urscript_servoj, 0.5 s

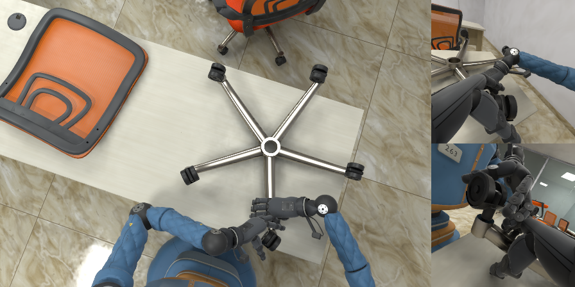R joints 64 43 -64 93 120 -71 -62, 454 -113 29, -29 29 -91, -14 93 34, 66, tips 18 10 124, 28 98 123, 6 88 125, -17 91 121. L joints 52 10 -61 127 31 -80 93, 382 -139 128, -27 -71 -65, -96 23 15, 96, tips 17 10 123, 29 -101 125, 6 -105 125, -17 -101 122. Torso joints 232. Camera 458 68 1300, 14 5 -99, 32 -95 0
servoj([1.1180, 0.7443, -1.1121, 1.6218, 2.0874, -1.2447, -1.0809]) # right
rq_move(79) # right
set_thumb([0.018, 0.010, 0.124]) # right
set_index([0.028, 0.098, 0.123]) # right
set_middle([0.006, 0.088, 0.125]) # right
set_ring([-0.017, 0.091, 0.121]) # right
servoj([0.9156, 0.1703, -1.0680, 2.2182, 0.5385, -1.3950, 1.6167]) # left
rq_move(0) # left
set_thumb([0.017, 0.010, 0.123]) # left
set_index([0.029, -0.101, 0.125]) # left
set_middle([0.006, -0.105, 0.125]) # left
set_ring([-0.017, -0.101, 0.122]) # left
set_torso([0.232])

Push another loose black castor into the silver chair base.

servoj([1.1536, 0.7667, -1.0892, 1.6397, 2.1076, -1.2796, -1.0593]) # right
rq_move(8) # right
set_thumb([0.016, -0.014, 0.121]) # right
set_index([0.028, 0.096, 0.124]) # right
set_middle([0.006, 0.091, 0.125]) # right
servoj([0.9622, 0.2099, -1.0148, 2.2434, 0.6290, -1.4176, 1.6177]) # left
rq_move(1) # left
set_index([0.028, -0.103, 0.125]) # left
set_middle([0.006, -0.104, 0.125]) # left
set_ring([-0.019, -0.113, 0.118]) # left
